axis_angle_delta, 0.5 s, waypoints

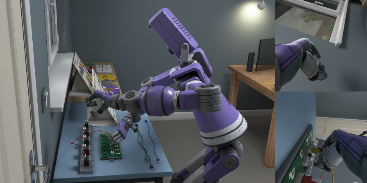R 453 176 54, 73 46 -51, -44 88 17, 2, tips 17 34 107, 18 58 108, 6 44 74, -10 40 66. L 468 425 335, 76 20 -62, -59 62 -52, 14, tips 17 -27 106, 17 -67 108, 6 -44 74, -10 -40 66. Base. Camera 0 1576 843, 20 -92 -32, -97 -22 3

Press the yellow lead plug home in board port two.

right position: -0.4 0.4 -0.3; gripper: 0.0; thumb: 0.0 0.6 0.0; index: 0.2 -1.0 -0.2; middle: 0.0 0.0 0.0; ring: 0.0 0.0 0.0
left position: 0.0 0.0 0.0; gripper: 1.4; thumb: 0.0 0.0 0.0; index: 0.0 0.0 0.0; middle: 0.0 0.0 0.0; ring: 0.0 0.0 0.0
base: 0.0 0.0 0.0
